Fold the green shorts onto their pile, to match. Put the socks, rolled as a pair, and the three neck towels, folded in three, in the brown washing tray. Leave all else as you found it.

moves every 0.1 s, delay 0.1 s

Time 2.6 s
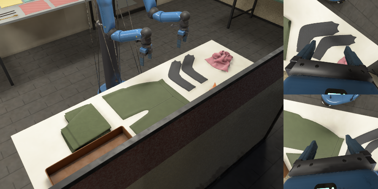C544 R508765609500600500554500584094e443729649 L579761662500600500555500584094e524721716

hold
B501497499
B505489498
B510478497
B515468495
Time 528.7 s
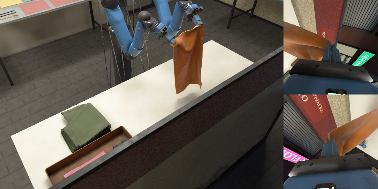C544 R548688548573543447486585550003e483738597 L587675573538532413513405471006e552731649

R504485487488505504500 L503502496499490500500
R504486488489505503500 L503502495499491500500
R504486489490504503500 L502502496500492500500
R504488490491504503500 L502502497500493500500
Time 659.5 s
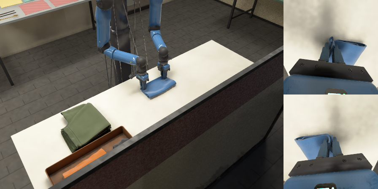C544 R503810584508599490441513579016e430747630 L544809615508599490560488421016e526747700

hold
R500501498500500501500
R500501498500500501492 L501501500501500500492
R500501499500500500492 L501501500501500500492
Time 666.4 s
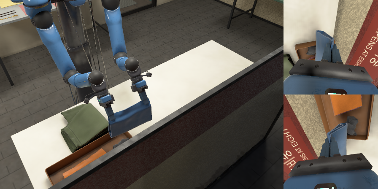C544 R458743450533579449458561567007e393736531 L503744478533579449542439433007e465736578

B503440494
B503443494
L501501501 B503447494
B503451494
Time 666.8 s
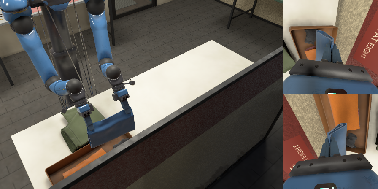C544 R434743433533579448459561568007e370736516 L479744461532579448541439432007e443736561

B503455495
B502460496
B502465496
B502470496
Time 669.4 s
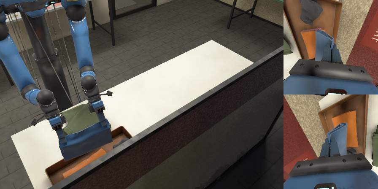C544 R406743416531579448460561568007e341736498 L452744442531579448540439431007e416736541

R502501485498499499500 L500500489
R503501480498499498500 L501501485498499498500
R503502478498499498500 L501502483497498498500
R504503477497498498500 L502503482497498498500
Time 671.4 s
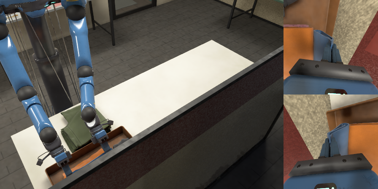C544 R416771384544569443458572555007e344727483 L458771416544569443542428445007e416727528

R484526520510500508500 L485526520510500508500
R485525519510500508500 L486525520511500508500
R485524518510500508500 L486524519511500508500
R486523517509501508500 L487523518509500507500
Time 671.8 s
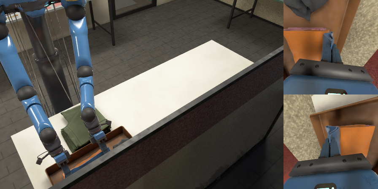C544 R410781392536581454451559564007e343728484 L452781424535581453549442435007e415728530

R487522516508501507500 L488522517508500506500
R489521515507500506500 L489521516508500506500
R490520513507500505500 L490520514507500505500
R491518511506500505500 L491519512506499504500
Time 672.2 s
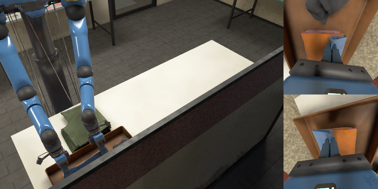C544 R405790399528589464446546570007e343729485 L447790431527589463554454429007e415728530

R491517510505500504500 L492517511506499504500
R493515509505500504500 L493515509505500504500
R494512507504500503500 L495512508504500503500
R496507504502500502500 L497507506503500502500
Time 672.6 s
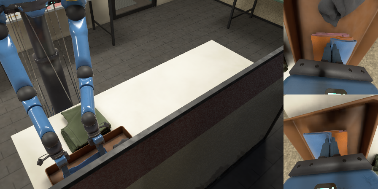C544 R402798403523593471443537574007e343728484 L444797435523593470557463426007e415728529

hold
hold
hold
R498500503502501502503 L499502503502500501503
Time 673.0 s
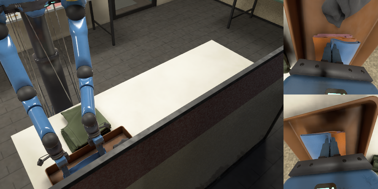C544 R401799404522594472443535574007e343728484 L443799436521594472557465426007e415727529

R496500505503501503512 L497502505503500502512
R496500505503500503500 L497501506504500502500
R496500505503500503522 L497500506504500502514
R497499504503500503500 L497499504503500503500
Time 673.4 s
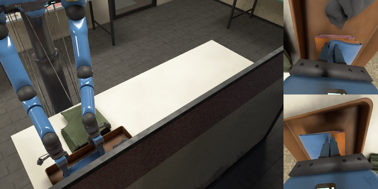C544 R400799405519595476442531575015e344728484 L442799438519595476558469424026e415727529

R498499504503500503513 L497500504503500503506
R498499503503501502500 L498500503503500502500
R498499504504501502506 L498499503503500502506
R498498503503500502500 L498498503503500502500
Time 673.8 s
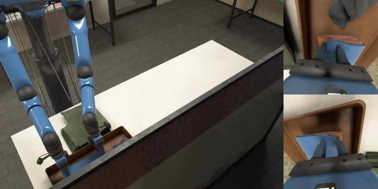C544 R398799407515597480442525577041e344727483 L441799439515597480559475423041e416726528

R498498503503499502507 L498498503503500502507
R498498503503500502500 L498498503503500502500
R498497502503500502500 L498498502502500502500
hold
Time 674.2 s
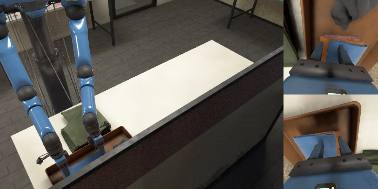C544 R398798408512598485441519578048e345725481 L440798440512598485559480422048e416725526

R500499500500500501500 L499499501501500501500
hold
hold
R500491501500500500503 L500491500500500500503
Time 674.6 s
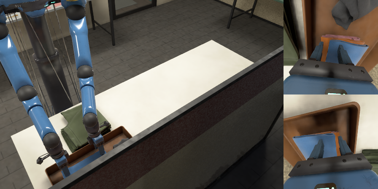C544 R398798408510598485440518578048e346724481 L440798441511598486560482422048e417724526

R501481500501500500509 L501480500500500500509
R501473500 L501472500
R500467500500500500516 L500467501500500500511
R499463501 L499463500
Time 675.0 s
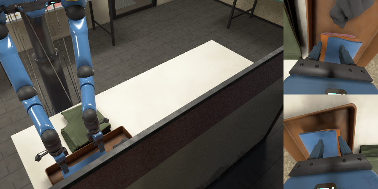C544 R398789408511598486440518578057e346725481 L440789440511598486560482422064e416725527

R499462501500500499507 L499461500500500500506
R500463501499500499500 L499462501499500499500
R499465502499500499504 L499465502499500499504
R499470502499500499500 L499471502499500499500
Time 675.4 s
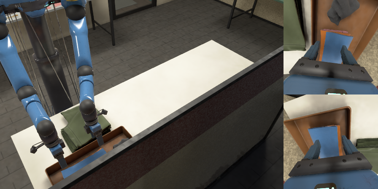C544 R398772408512598484441520578075e345726482 L440772441512598484559480422075e416726527

R499477501 L499477501
R499488501 L499488501
R500496500
hold
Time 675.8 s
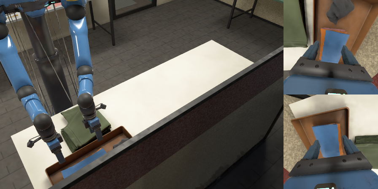C544 R397764409513598484441521578075e345726482 L439764441513598483559479422075e416726527

hold
R495497506499500499500 L503496509499500499500
R490493512498501499504 L506493519498501499504
R486491517497501498500 L509491527498501499500
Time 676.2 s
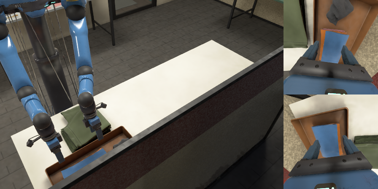C544 R396764410513598483441522578075e344727483 L440763444513598483559478422075e416727528

R485489520497502498507 L510489531497501498507
R482488522497502498500 L512488535497502497500
R481488523497502498510 L513488538497502497503
R479487524497502498500 L514487541497502498500
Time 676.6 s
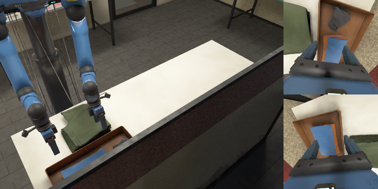C544 R389759419516596478444527578085e339734491 L445759458516596478556472422085e416734539

R478486526496503498503 L515486543497503498503
R478486527496503497500 L515485544496503497500
R478486527496502497500 L515485544496502497503
R478486526497502498500 L514486543497502497500
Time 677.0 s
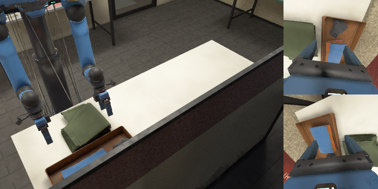C544 R379752431519594471448535578088e331741501 L451752477518594471552465422091e416741553

R479487524497503498505 L514487540497502498500
R481489521497502498500 L513489535498502498500
R484490519497502499500 L511490531498502498503
R486491516498502499500 L509491527498501498500
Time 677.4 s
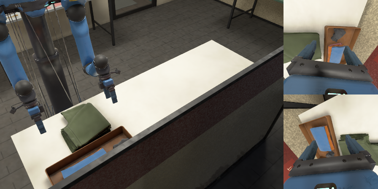C544 R371747441521591465452541578093e324745511 L457747493521592466548460422094e415745565

R489493513499501499500 L508493522498501498500
R494496507 L504496512
R498499502500500500500
hold
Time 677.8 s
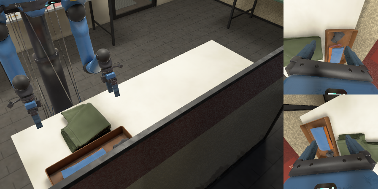C544 R367744446522591463454542578093e321746515 L460744501522590463546457422094e414746570

hold
hold
hold
hold
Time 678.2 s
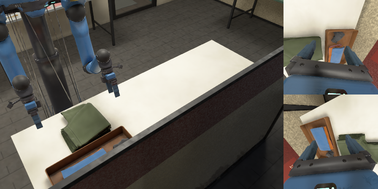C544 R367744445522591464454542578093e321746515 L460744501522590463546457422094e414746570

hold
hold
L501500500
hold
hold
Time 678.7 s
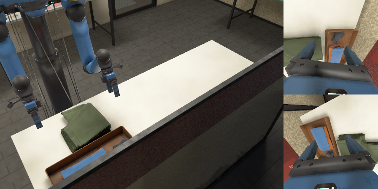C544 R367744445522591464454542578093e321746515 L460744501522590463546457422094e414746570

hold
hold
hold
hold
